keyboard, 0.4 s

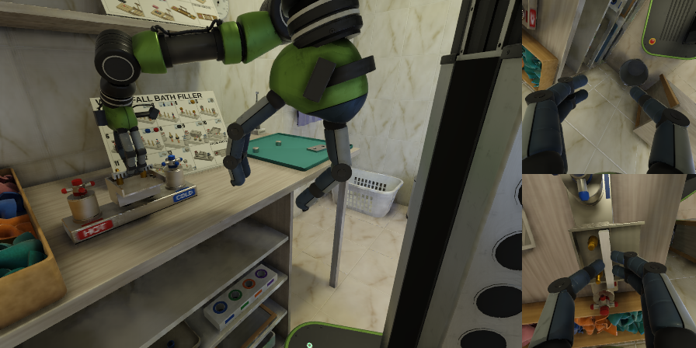R -304 189 548, 5 100 -4, 74 -7 -67, 8, tips 0 -14 145, 12 10 146, -12 11 146. L 12 112 258, -36 93 9, 90 37 -21, 60, tips 0 39 145, 12 -38 146, -12 -38 146. Base. Camera 314, -1 36 93, 100 2 0

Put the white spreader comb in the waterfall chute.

R> d1 f9 s1 i5 e1 j6 x8
